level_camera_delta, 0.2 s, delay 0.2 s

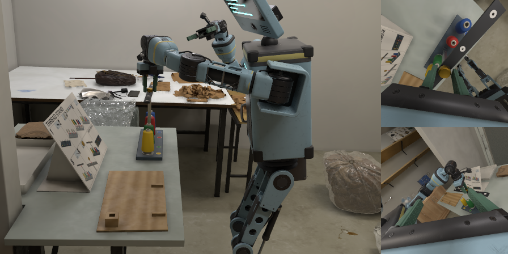R 50 214 1987, -52 13 -84, -75 41 53, 110. L -163 445 1761, 0 100 -1, 90 0 43, 36. Base. Camera 724, 2 33 94, 100 -5 0

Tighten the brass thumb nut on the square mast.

R500500500 L500500501499399502500 B500500500
